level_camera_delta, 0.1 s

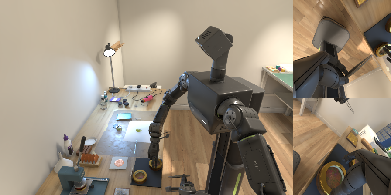R 35 881 852, -1 100 0, -18 0 -98, 81, tips 13 -11 103, 20 90 104, 6 90 105, -8 33 55, -18 33 50. L 166 783 640, 11 0 99, -17 -99 2, 2, tips 12 -32 105, 20 -47 105, 5 -46 105, -8 -34 52, -18 -33 47. Base. Camera 1693, -1 46 89, 100 3 0

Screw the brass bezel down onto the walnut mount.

R499499502500444498500t501500500i500500500m500500500l500500500 L500500500500500500498t500496499i500502499m500502499r500500500l500500500 B500500500
